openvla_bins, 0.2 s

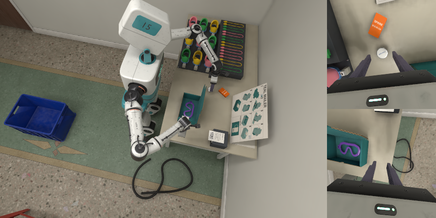R 137 150 1296, 7 27 96, -23 94 -25, 40. L 408 -195 1540, 10 44 89, -26 88 -41, 82. Base. Camera 2159, 2 -42 -91

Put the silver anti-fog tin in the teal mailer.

128 128 128 128 128 128 80 128 138 145 128 128 128 163 128 128 128
